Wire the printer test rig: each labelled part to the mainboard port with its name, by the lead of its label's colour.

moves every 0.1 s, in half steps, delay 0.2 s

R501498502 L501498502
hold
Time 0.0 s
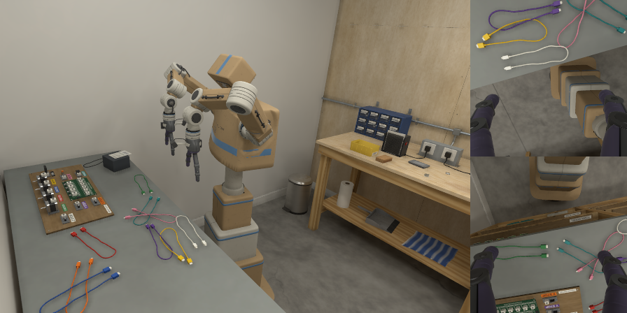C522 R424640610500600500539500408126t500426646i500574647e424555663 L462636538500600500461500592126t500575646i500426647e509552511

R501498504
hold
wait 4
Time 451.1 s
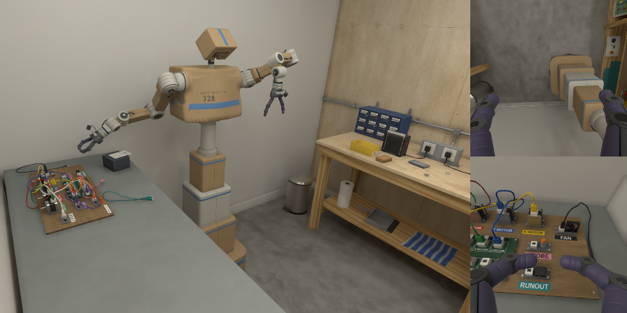C522 R290667647433553448437497578025t500479630i500521631e382621715 L564608695500600500420500440126t500575646i500426647e585533743

R500500492502502500500
R499504477505504503500
R499508452513510505500
R500510432520516503500
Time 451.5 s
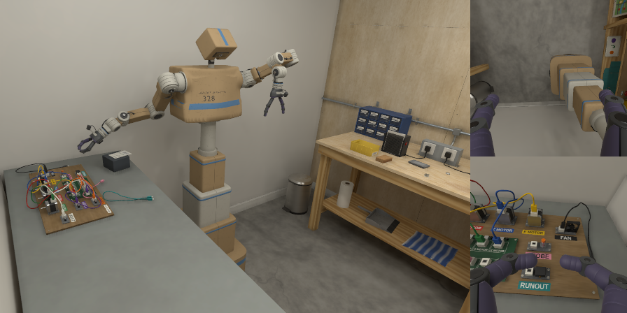C522 R290667645432553449438496578025t500479630i500521631e382622713 L564608695500600500420500440126t500575646i500426647e585533743

R503504412525518498500
R508494403531520491500
R511486412535516484500
R516482426539512477500
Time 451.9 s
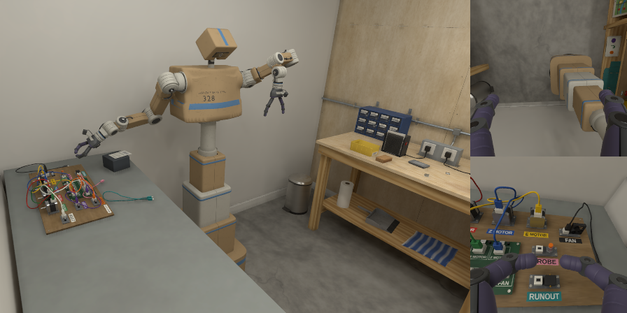C522 R290669631428559465446484583025t500479630i500521631e376628699 L564608694500600500420500440126t500575646i500426647e585533743

R519488449540502473500
R523494466540494471500
R527502482541486469500
R532504489539480468500
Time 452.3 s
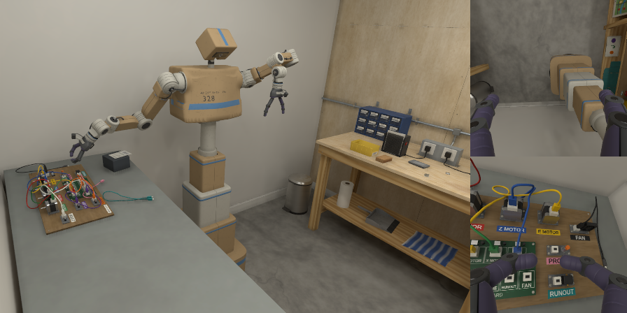C522 R294668617437577487447470579025t500479630i500521631e369629677 L564608694500600500420500440126t500575646i500426647e585533743

R532504496537476468500
R533504500537472468500
R536506505538468464500
R539514508536466464500
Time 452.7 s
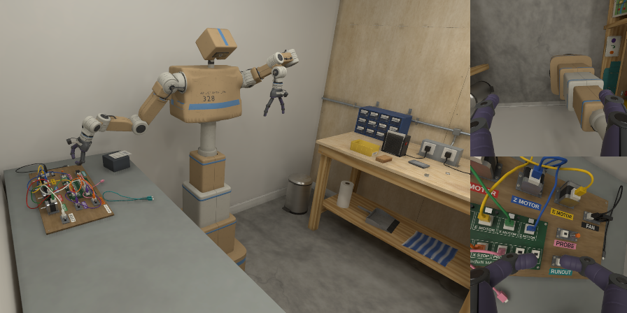C522 R301669615457590502429464560025t500479630i500521631e369628660 L564608694500600500420500440126t500575646i500426647e585533743

R546528513531468465500
R555544520528468464500
R564556526526470461500
R571562530524476463500
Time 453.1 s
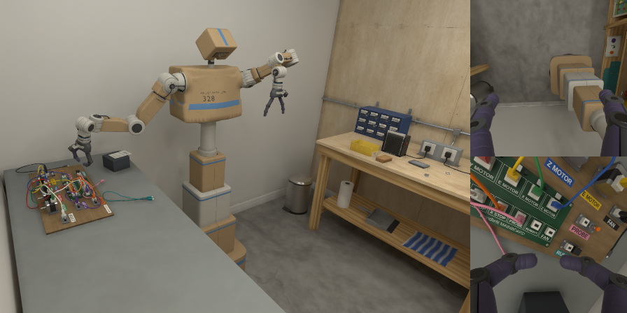C522 R310675617478596518409474532025t500479630i500521631e369626651 L564608694500600500420500440126t500575646i500426647e585533743

R565564528520482470500
R556562524515486475500
R533546516508492485500e495494497
R514530510504496493500e490492498
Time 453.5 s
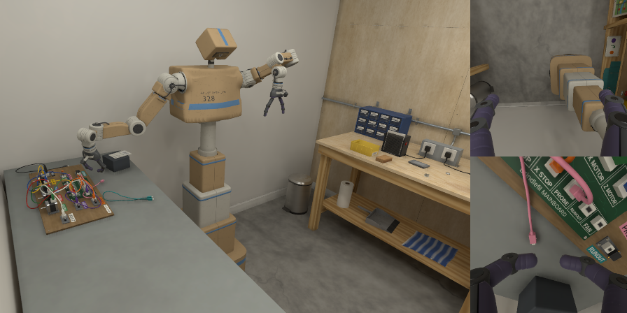C522 R324688622497595531401493513025t500479630i500521631e371627649 L564608694500600500420500440126t500575646i500426647e585533743

R503512505e494494499
hold
hold
hold
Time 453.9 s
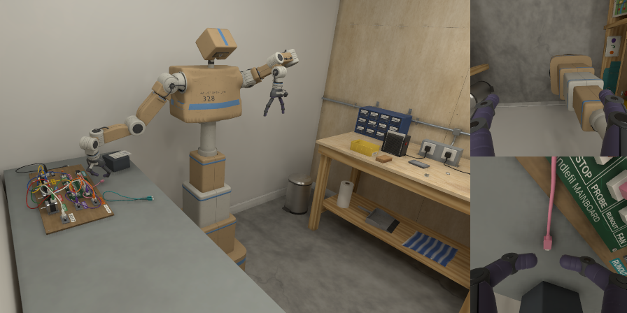C522 R327694624501594534400498510025t500479630i500521631e370626649 L564608694500600500420500440126t500575646i500426647e585533743

hold
hold
hold
R501496504
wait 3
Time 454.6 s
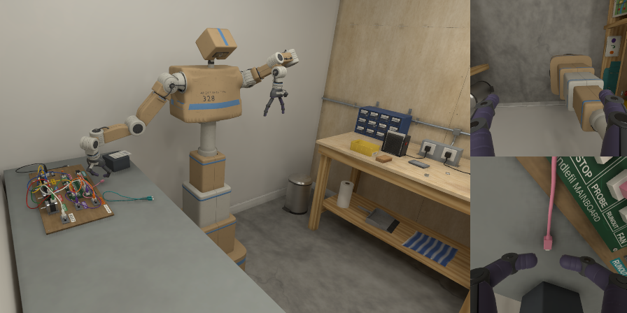C522 R327694624501594534401498510025t500479630i500521631e370626649 L564608694500600500420500440126t500575646i500426647e585533743

R499518504497502497500
R499536504493502496500
R499536504
R501522504
R501512502
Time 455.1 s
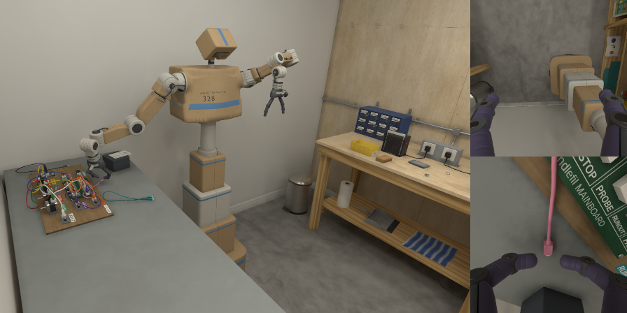C522 R327699624503595532401500511025t500479630i500521631e368625650 L564608694500600500420500440126t500575646i500426647e585533743

R501506502
hold
hold
hold
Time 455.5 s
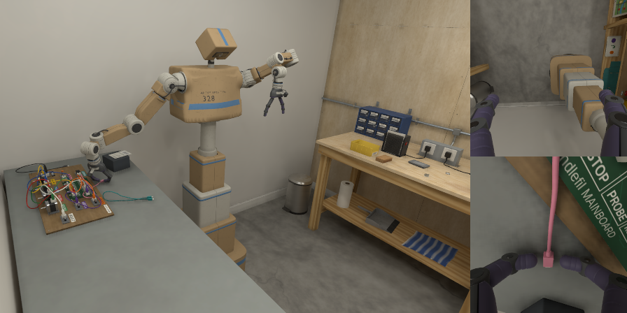C522 R328702624503595531401500511025t500479630i500521631e368625650 L564608694500600500420500440126t500575646i500426647e585533743

Rt500506500i500495500
hold
Ri500495500
Rt500503500i500495500
Rt500502500i500495500
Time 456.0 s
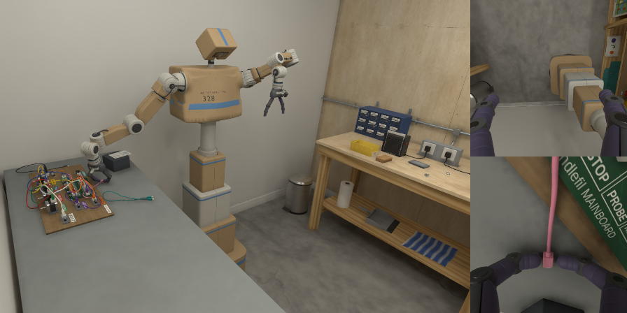C522 R327702624503595531401500511015t500484630i500516631e368625650 L564608694500600500420500440126t500575646i500426647e585533743

Rt500503500i500495500
Rt500504500i500495500
Rt500502498i500496498
Rt500508494i500486491
